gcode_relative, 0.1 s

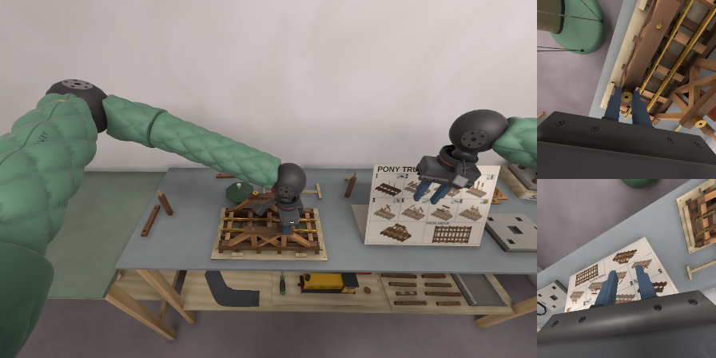R 544 -427 1162, 0 0 -100, 25 97 0, 32. L 530 -45 1026, -1 0 -100, 98 18 -1, 18. Base. Head 1 43. Camera 145 -4 1603, 73 2 -69, 3 -100 0

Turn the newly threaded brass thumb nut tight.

T2 G91 G1 X-0.6 Y0.5 Z0.0 A-0.4 B-0.3 C-11.3 S0.0
